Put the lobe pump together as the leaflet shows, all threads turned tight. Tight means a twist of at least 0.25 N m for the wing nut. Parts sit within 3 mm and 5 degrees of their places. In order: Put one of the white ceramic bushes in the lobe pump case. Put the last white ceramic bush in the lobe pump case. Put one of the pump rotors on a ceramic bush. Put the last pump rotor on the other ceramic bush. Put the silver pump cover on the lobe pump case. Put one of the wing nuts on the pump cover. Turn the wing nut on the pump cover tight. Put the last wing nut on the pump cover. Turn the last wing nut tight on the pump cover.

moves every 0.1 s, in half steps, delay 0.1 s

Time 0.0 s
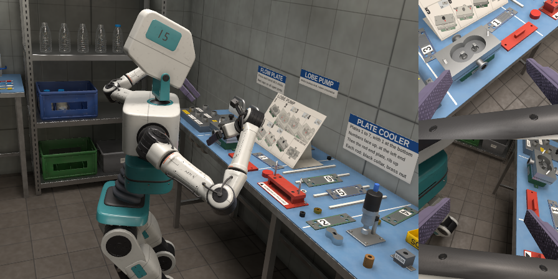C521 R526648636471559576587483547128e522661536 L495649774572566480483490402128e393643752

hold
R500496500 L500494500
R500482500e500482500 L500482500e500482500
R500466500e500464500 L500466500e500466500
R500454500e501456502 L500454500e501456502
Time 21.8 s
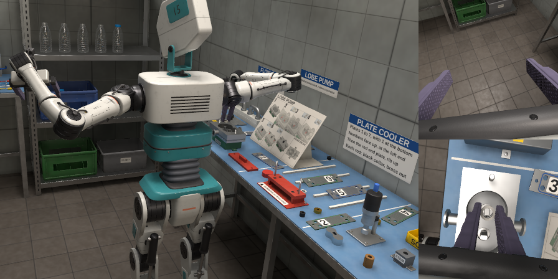C521 R536682787488596526591500541024e604606725 L338629663494566575598490517128e394623574

R500516500
R500504500
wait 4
R501500502
hold
hold
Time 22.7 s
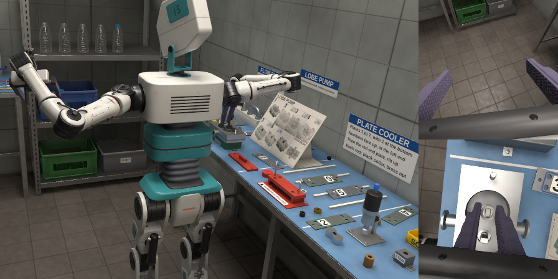C521 R536684787488596526591500541024e604606725 L338629663494566575598490517128e394623574

hold
R500504500501500502500
R500508500
R502510499
R502512499
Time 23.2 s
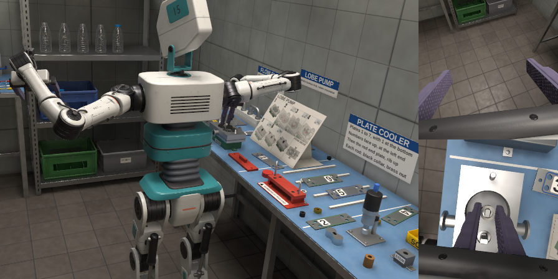C521 R536685787487596527591500541024e604606725 L338629663494566575598490517128e394623574

R500512500
R500510500
R500506500
hold
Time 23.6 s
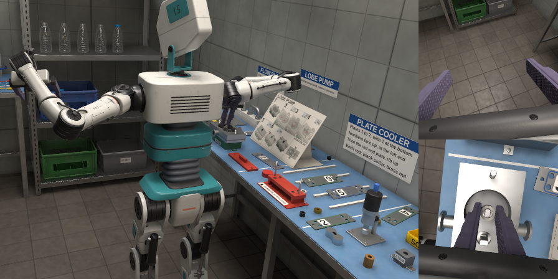C521 R537687787488596527591500541024e604606725 L338629663494566575598490517128e394623574

hold
R500510500
R500518500
R500518500
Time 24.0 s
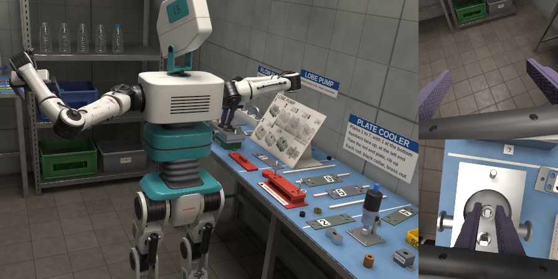C521 R537689787488596527591500541024e604606726 L338629663494566575598490517128e394623574

R500516500
R500514500
R500510500500500500512
hold
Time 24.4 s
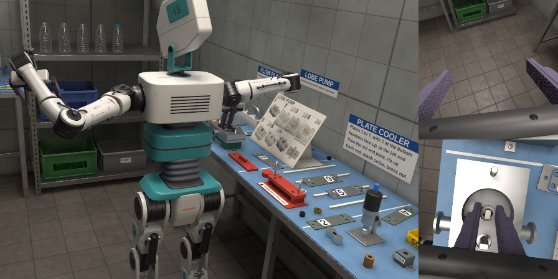C521 R536692787488596527591500541024e603607726 L338629663494566575598490517128e394623574

hold
R500500500
hold
hold
R500482500
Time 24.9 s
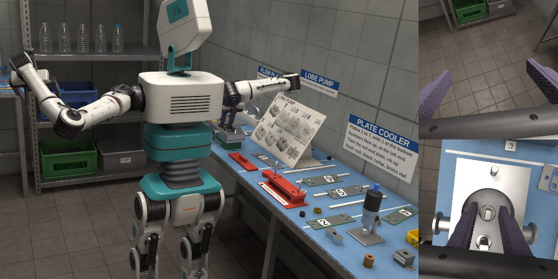C521 R536692787488596527591500541036e603607727 L338629663494566575598490517128e394623574

R500460500
R500440500
R502428499e503496486
R513424501505500491500
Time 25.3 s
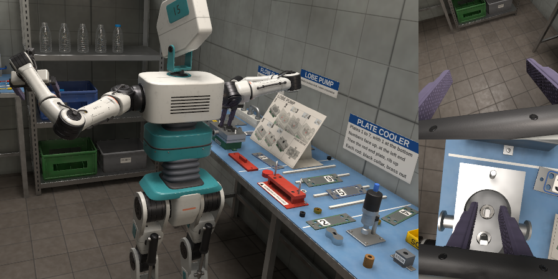C521 R536685787488595527591500541036e604605725 L338629663494566575598490517128e394623574

R527430502510498483508
R536444503512498476500
R536458505514498475500
R523480504509500484500
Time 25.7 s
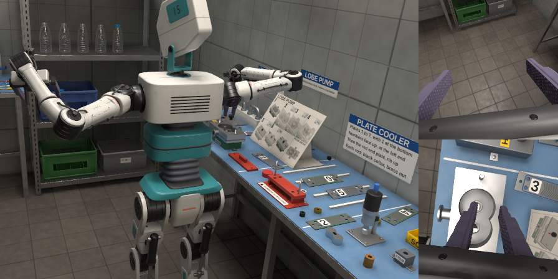C521 R543668788500594534590485542044e604603722 L338629663494566575598490517128e394623574

R509494501
hold
hold
hold
hold
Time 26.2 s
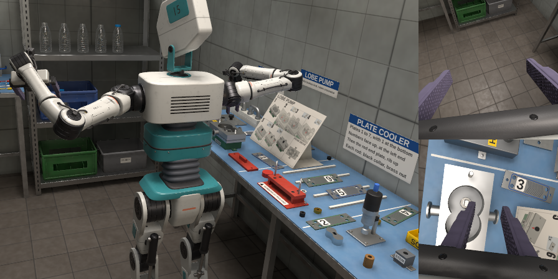C521 R545667788505593537589479541044e604604722 L338629663494566575598490517128e394623574

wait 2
R500502500
hold
R499502498
hold
R500500500
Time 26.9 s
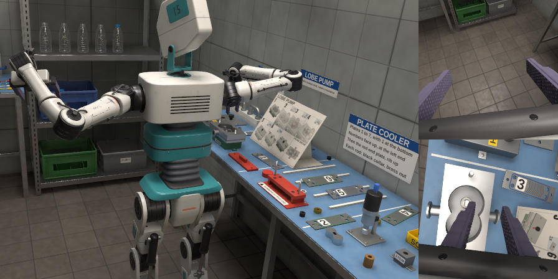C521 R544667788505593537589479541044e604604722 L338629663494566575598490517128e394623574

hold
B497500500
B490500500
B482500500
B475500500
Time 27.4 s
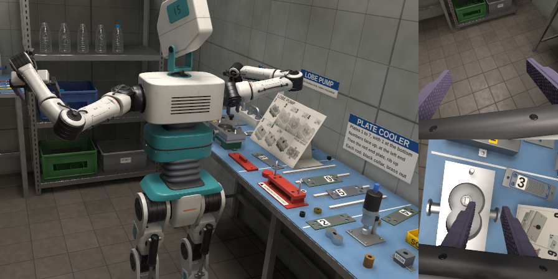C521 R546667784505593536589479541044e606604718 L340629659494566574598490517128e395623570

B468500500
B462500499
B456500499
B450500499
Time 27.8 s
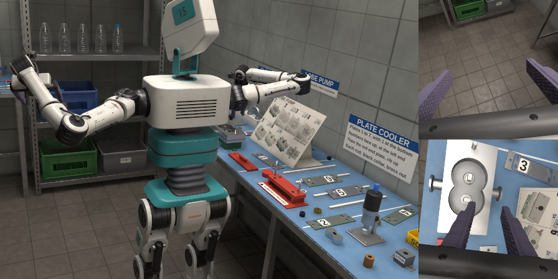C521 R553667770505593537589479541044e613604704 L347629645494566575598490517128e402623556

B445500500
B441500500
B438500499
B435500499
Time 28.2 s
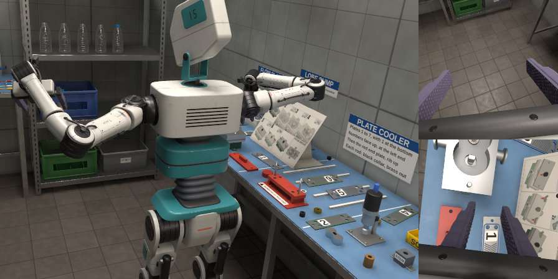C521 R565667746505593537589479541044e624604680 L358629622494566575598490517128e413623533

B432500499
B430500500
B429500500
B429500499
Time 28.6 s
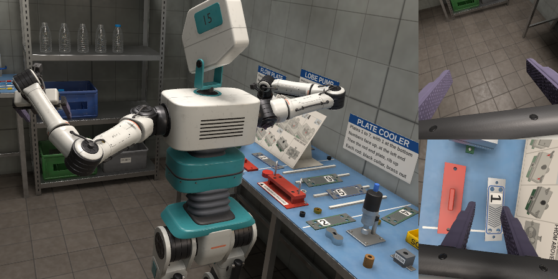C521 R578667718505593537589479541044e638604652 L371629594495566575598490516128e426623505

B430500499
B432500499
B434500499
B436500499
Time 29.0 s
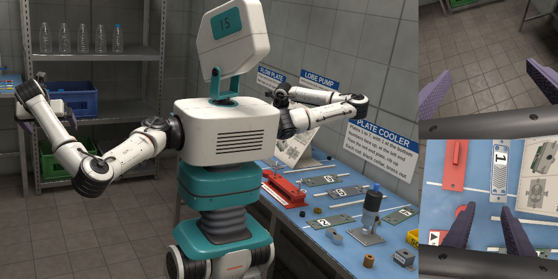C521 R591667690505593537589479540044e651604624 L384629567495566575598490516128e439623478

B440500500
B444500500
B449500500
B454500499
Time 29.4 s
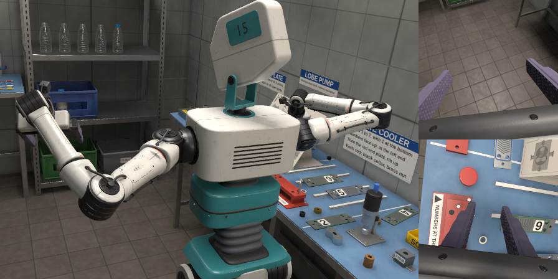C521 R602667667505593537589479540044e661604601 L395629544495566575598490516128e449623455

B460500499
B466500500
B473500500
B480500500
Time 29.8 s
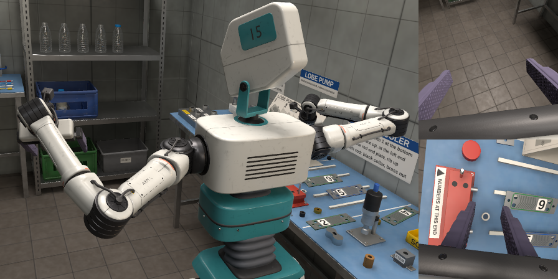C521 R608667654505593537589479540044e667604589 L401628531495566575598490516128e455623444

B487500500
hold
hold
hold
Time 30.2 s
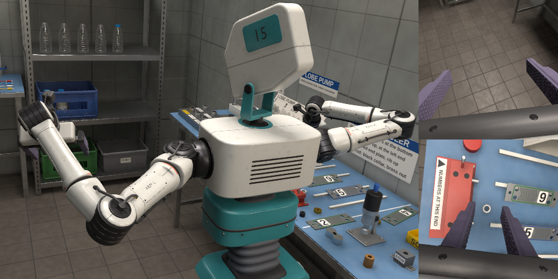C521 R610667650505593537589479540044e669604584 L403629527495566575598490516128e457623438

hold
hold
hold
hold
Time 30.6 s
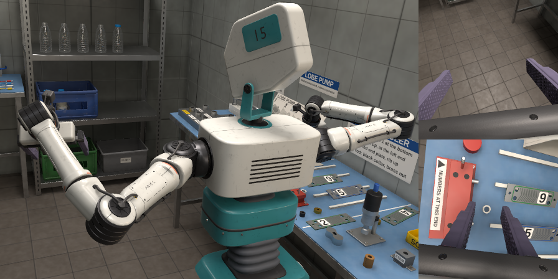C521 R610667650505593537589479540044e669604584 L403629527495566575598490516128e457623438

R520526496498490512500
R541552494496480521500
R551560492498478527500
R545562495500480526500
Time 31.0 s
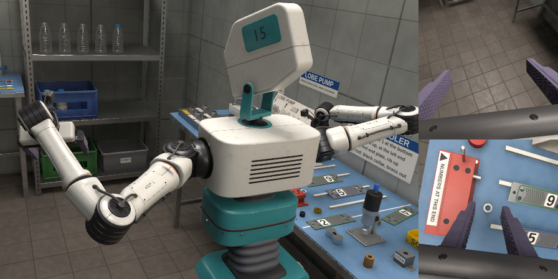C521 R616674650492594534586489549044e670597574 L403629527495566575598490516128e457623438

R535562497501486519500
R523562497503490512500
R512558497
R504548499500498500500
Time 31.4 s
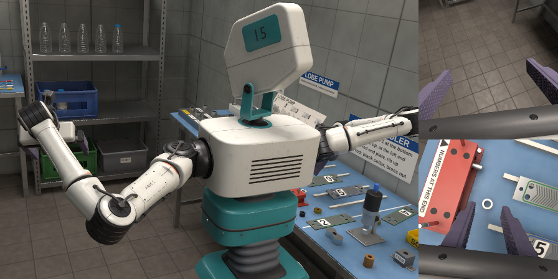C521 R623690649476591534582500557044e671595567 L403629527495566575598490516128e457623438

R499528498
R500508500
hold
hold
hold
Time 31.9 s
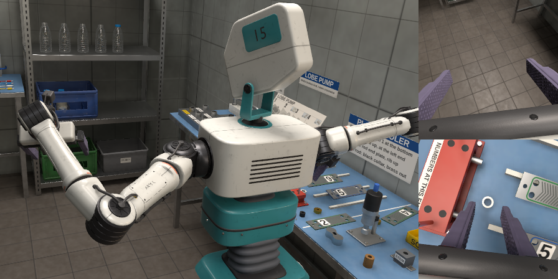C521 R623693649477591533582500558044e671596569 L403629527495566575598490516128e457623438

hold
hold
R500498500
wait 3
R494528511
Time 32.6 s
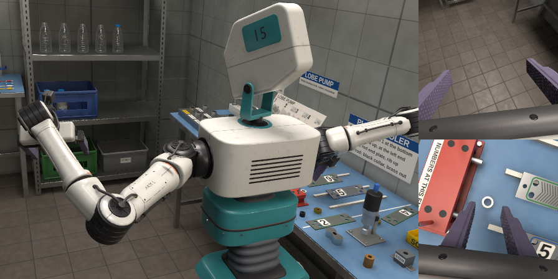C521 R623693649477591533582500558044e671596569 L403629527495566575598490516128e457623438

R487554520
R485558521
R488548518
R490536513
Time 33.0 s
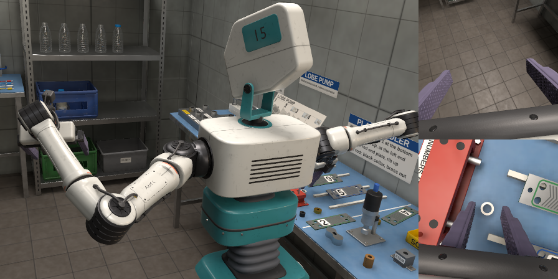C521 R620704653477591533582500558044e671602578 L403629527495566575598490516128e457623438

R493528509
R496516506
hold
hold
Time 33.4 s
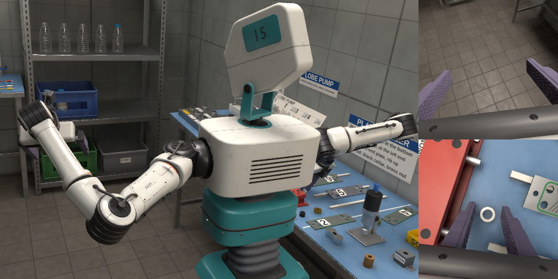C521 R619708654477591533582500558044e670605581 L403629527495566575598490516128e457623438

hold
hold
R500500500500498500475
hold
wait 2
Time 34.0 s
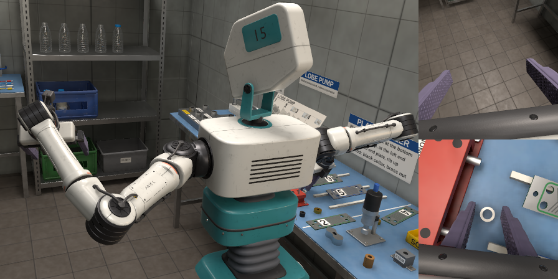C521 R619708654476591533581500558039e670605581 L403629527495566575598490516128e457623438

hold
hold
R501492497
R503480497500500500493e504496483
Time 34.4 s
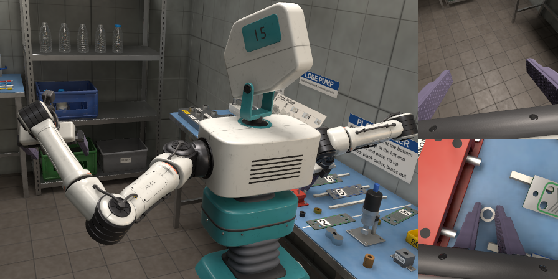C521 R619708654476591533581500558024e670604581 L403629527495566575598490516128e457623438

R504464494501500502504
R506452493
R506440489
R506428489
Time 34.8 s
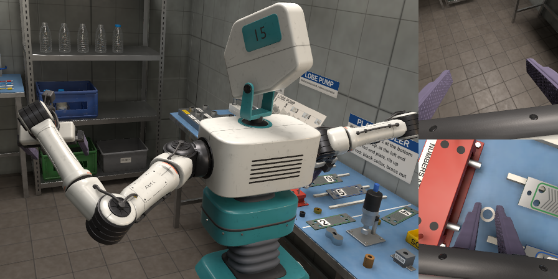C521 R620699653476591534581500558024e671602576 L403629527495566575598490516128e457623438

R502420499500502496500
R497418519500504489500
R486428540502508484500
R478444563504510477500
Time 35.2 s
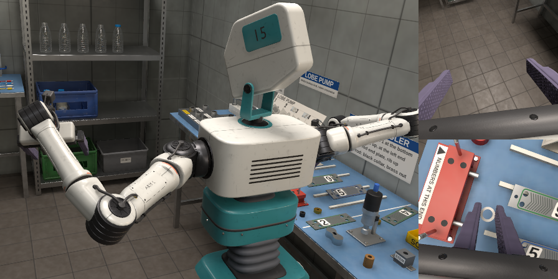C521 R620682655482592534582495556024e671597570 L403629527495566575598490516128e457623438

R472454576507510474500
R470458581508512473500
R478466563508510477500
R490484530504506488500
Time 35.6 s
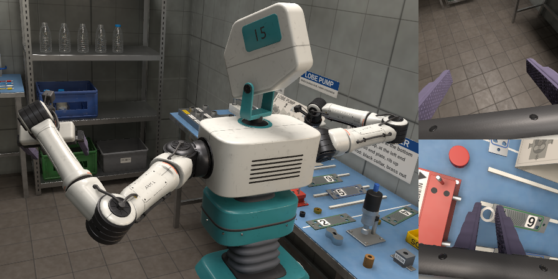C521 R613672670502592539584477549024e668610590 L403629527495566575598490516128e457623438

hold
hold
hold
hold
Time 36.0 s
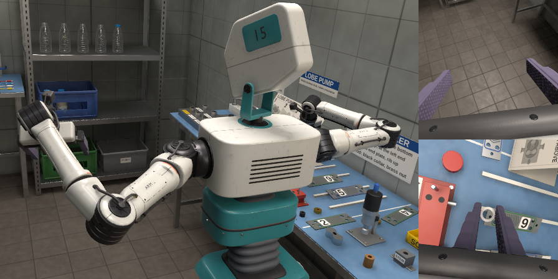C521 R613670672506591540584474547024e666617597 L403629527495566575598490516128e457623438

hold
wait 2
B502500500
B509500500
R500502500 B518500500
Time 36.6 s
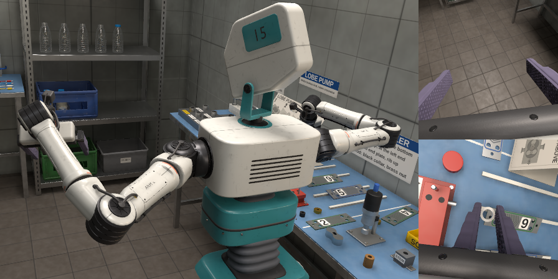C521 R612670673505591540584474547024e665617598 L402628528495566575598490516128e457623440

B527500500
B535500500
B543500500
B550500499
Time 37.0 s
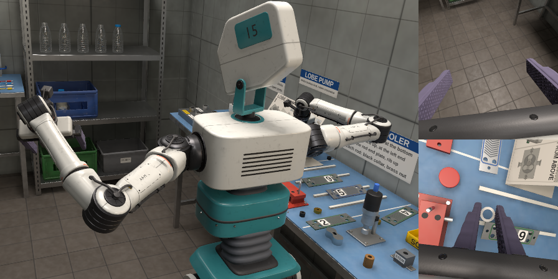C521 R606671687506591540584474547024e659617611 L396628542495566575598490516128e450623453

B555500499
B560500500
B564500500
B567500500
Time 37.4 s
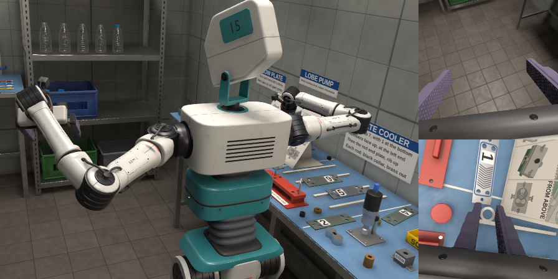C521 R595671710506591540584474547024e648617635 L385629566495566575598490516128e439623477

B568500499
B568500499
B567500500
B565500500
